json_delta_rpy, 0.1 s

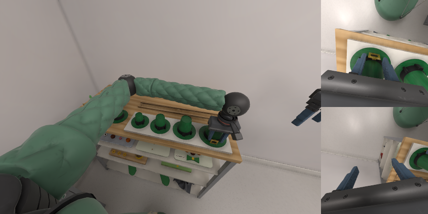R 551 -455 216, 0 0 -100, -42 91 0, 89. L 500 -167 67, -2 0 -100, 2 100 0, 43. Base. Head 14 39. Camera 144 15 517, 74 19 -64, 25 -97 -1

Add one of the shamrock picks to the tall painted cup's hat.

{"left": {"position": {"x": 0.3, "y": 1.5, "z": 15.7}}}
